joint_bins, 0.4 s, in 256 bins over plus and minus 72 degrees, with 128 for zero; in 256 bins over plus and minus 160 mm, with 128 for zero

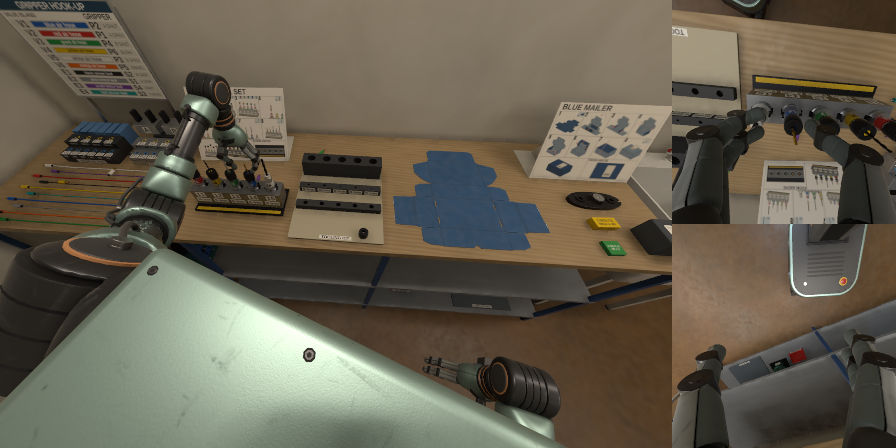R joints -36 10 135 8 -98 -83, 227 -258 47, 1 0 -100, 1 100 0, 126, tips 0 -75 146, 12 74 147, -12 74 147. L joints 28 48 83 45 -113 -73, 495 528 236, 0 1 -100, -38 93 1, 44, tips 0 31 145, 12 -30 147, -12 -30 147. Torso joints 869. Base. Head 24 57. Camera 117 30 737, 50 23 -84, 41 -91 0

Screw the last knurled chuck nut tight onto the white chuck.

128 128 128 128 128 128 255 128 128 128 128 128 128 128 128 128 114 136 148 142 130 145 90 128 128 128 128 128 128 128 128 128 128 128 128 128 128 128
